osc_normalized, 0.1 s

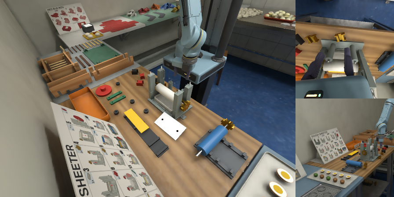R 332 229 127, 0 0 -100, -31 95 0, 55. Base. Camera 816 564 539, -41 -59 -70, -78 62 -6

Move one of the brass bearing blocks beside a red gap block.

[0.005, 0.005, -0.110, 0.000, 0.000, 0.000, -0.52, 0.000, 0.000, 0.000]
